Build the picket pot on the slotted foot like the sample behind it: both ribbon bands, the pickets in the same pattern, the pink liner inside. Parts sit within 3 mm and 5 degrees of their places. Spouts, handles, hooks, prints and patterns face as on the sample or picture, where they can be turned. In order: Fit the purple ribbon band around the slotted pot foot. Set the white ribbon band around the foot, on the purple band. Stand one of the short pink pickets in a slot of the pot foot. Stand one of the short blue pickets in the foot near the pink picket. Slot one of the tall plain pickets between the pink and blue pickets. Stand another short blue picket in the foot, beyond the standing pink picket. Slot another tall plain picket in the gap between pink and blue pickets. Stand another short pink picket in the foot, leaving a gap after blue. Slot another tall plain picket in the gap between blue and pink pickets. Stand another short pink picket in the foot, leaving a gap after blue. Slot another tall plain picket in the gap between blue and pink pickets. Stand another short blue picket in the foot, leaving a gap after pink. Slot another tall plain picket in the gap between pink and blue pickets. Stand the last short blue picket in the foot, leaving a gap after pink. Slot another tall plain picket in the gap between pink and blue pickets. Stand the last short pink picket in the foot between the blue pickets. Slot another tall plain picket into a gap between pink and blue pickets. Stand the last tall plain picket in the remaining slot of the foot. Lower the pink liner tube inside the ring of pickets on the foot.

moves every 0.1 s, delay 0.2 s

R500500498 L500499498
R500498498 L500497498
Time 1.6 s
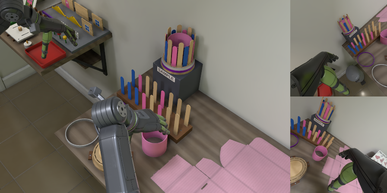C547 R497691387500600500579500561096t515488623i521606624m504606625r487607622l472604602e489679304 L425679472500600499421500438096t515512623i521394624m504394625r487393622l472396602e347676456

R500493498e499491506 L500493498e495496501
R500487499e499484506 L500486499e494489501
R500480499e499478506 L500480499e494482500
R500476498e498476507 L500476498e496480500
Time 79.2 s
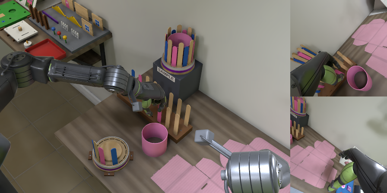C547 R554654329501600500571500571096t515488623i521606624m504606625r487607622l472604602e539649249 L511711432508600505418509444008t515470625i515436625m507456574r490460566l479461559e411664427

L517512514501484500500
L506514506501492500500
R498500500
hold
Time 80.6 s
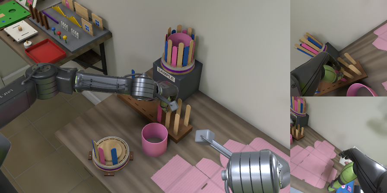C547 R555654329501600500571500571096t515488623i521606624m504606625r487607622l472604602e539649249 L519719439506600508437510423000t515464625i516441625m507456574r490460566l479461559e424669420

L499501500i500505500
L499500500t500498499
Lt501494498i501505498m500500499l500500499
Lt501489496i502509496m500500497r500500497l501500498
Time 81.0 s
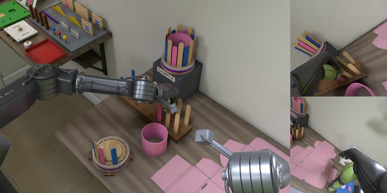C547 R554654329501600500571500571096t515488623i521606624m504606625r487607622l472604602e539649249 L519721439506600508437510423000t515459625i516445626m506456574r490460566l479461559e424669420

Lt501488496i502509496l501500497
Li502510496m500500497r500500497
Lm500500497r500500497l501500497
Lm500500497
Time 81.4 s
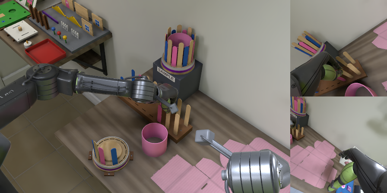C547 R554654329501600500571500571096t515488623i521606624m504606625r487607622l472604602e539649249 L519721439506600508437510423000t515458624i517446626m507456571r490460563l479461557e424669420

L499499500m500500497r500500497l500500498
L499491500m500500497r500500497l500500498
L499480500
L499468500m500500497r499499498l500499498
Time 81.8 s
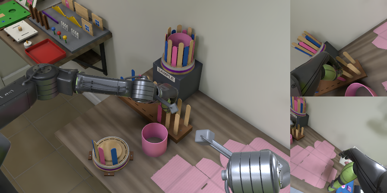C547 R554654329501600500571500571096t515488623i521606624m504606625r487607622l472604602e539649249 L519721438506600508437510423000t515458624i517446626m507456568r491460560l479461554e424669420

L499458499
L499446499e501472503
L498438499501501500500t502490496m500499498r500499499l500499499e499467503
L492441496501504500500e494470505
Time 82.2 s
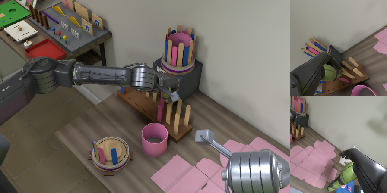C547 R554654329501600500571500571096t515488623i521606624m504606625r487607622l472604602e539649249 L520702439506600508437510423000t515458624i517446626m507456565r490459558l479460552e424660422

L485453492500510500500
L476477489500523499500t501490497r500499499l500499499
L468503485500537499500
L465515484500544498500
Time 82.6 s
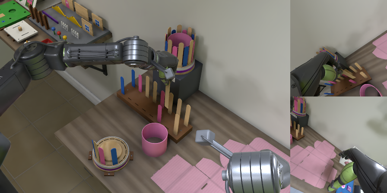C547 R555654329500600500571500571096t515488623i521606624m504606625r487607622l472604602e539649249 L514682435508599508425511435000t515458624i517446625m507455563r490458557l478459551e417651426

L465516483500545498500e449515512
L466516483500545498500
L467516483499545498500
L467515483498546498500
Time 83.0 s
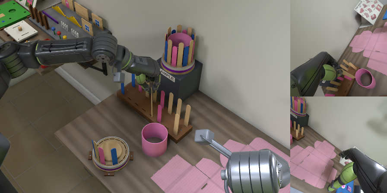C547 R554654329501600499571500571096t515488623i521606624m504606625r487607622l472604602e539650249 L500688428513599502401513494000t515458625i517446625m507455563r490458556l478458551e396658431

L467517483498546498500
L467519483498545498500
L467522483498545499500
L466525482498546500500e510512496
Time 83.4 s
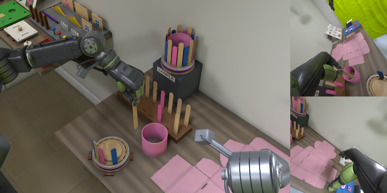C547 R554654329501600500571500571096t515488623i521606624m504606625r487607622l472604602e539649249 L486694420513599491418516556000t515458625i517446626m507455563r490458556l478458551e390666431

L467526481498545500500e514510496
L470526483498540500500e515510496
L474526485498535501500e515510496
L483520490498523501500
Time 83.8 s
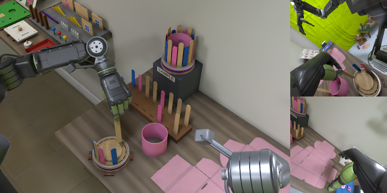C547 R554654329501600499571500571096t515488623i521606624m504606625r487607622l472604602e539649249 L473704412506598482467519593000t515458625i517446626m507455563r490458556l478458551e394671429

L492516494499511501500
L496510497500504501500t502490496r500499500
L498505499
hold
